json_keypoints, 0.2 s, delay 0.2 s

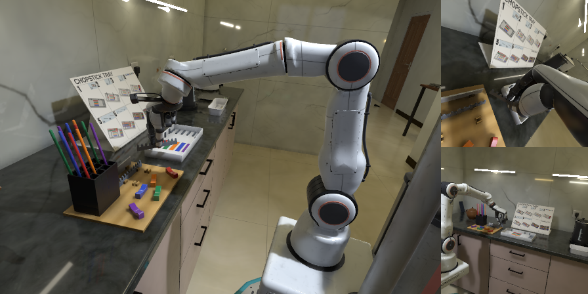R 642 -27 943, 5 -7 -100, 76 -64 9, 0, tips 21 56 177, 34 76 179, 9 78 178, -14 61 79, -31 60 72. Base. Camera 162 647 1309, 31 -85 -42, -92 -37 9
{"arm": {"points": [635.5, -19.1, 1062.9, 634.3, -21.0, 942.5, 649.6, -33.8, 944.2], "thumb": [21.2, 55.8, 176.8], "index": [34.0, 76.2, 178.7], "middle": [9.1, 77.6, 177.8], "ring": [-14.2, 60.9, 79.4], "little": [-31.0, 59.5, 72.3]}, "base": [0.0, 0.0, 0.000]}

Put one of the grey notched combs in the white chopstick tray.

{"arm": {"points": [653.1, -67.8, 1056.9, 647.2, -69.7, 936.6, 656.1, -88.1, 938.3], "thumb": [22.7, 64.8, 174.0], "index": [32.8, 71.2, 176.9], "middle": [8.6, 73.8, 176.6], "ring": [-14.4, 61.4, 79.1], "little": [-30.3, 59.3, 72.8]}, "base": [0.1, 0.0, 0.000]}
